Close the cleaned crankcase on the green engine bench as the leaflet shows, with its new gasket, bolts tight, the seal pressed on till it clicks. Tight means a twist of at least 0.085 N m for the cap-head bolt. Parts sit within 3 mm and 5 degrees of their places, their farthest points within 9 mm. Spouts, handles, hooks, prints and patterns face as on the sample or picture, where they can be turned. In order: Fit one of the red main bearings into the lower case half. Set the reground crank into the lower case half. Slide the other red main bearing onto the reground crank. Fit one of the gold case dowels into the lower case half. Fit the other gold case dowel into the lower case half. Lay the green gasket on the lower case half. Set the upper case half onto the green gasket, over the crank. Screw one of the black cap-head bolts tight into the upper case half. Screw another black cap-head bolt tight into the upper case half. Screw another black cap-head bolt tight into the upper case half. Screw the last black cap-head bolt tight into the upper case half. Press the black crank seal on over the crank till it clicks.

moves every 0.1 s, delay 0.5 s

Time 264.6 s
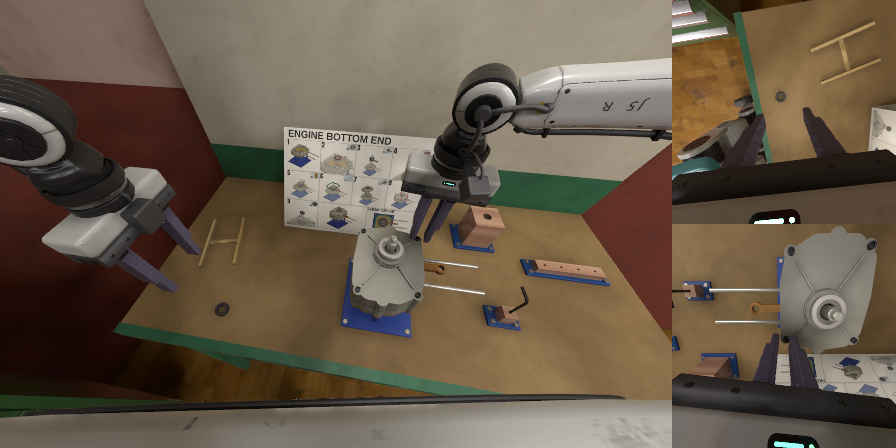C550 R544594322500600500402500521017e608513287 L431591302500600500516500599062e369522260

R501500501499444500500
R500500501499444500500e500503501
R500500501500444501500
R500500501500444501500
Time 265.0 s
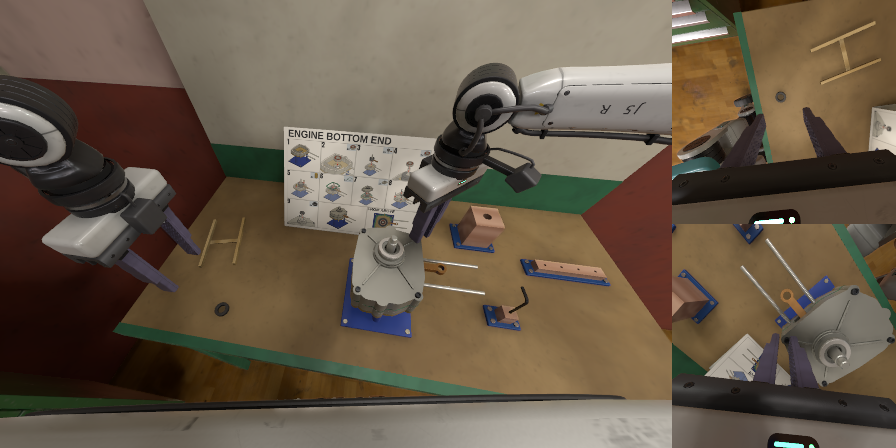C550 R544594323500600500421500439017e609515287 L431591302500600500516500599062e369522260

R500500500500444500500
R500500501500444500500e499501501
R500500501500444500500
R499502501500444500500
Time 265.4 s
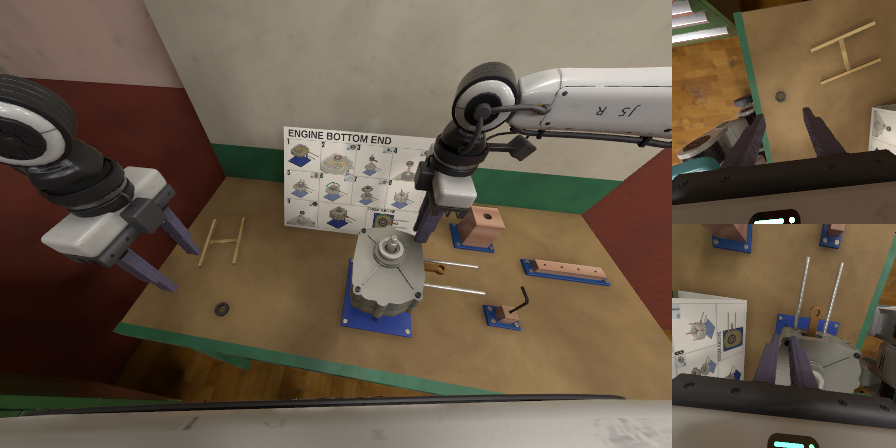C550 R544594323500600500494500400017e609518287 L431590302500600500516500599062e369522259

R498505500499448500484
R498504500499468500500
hold
hold
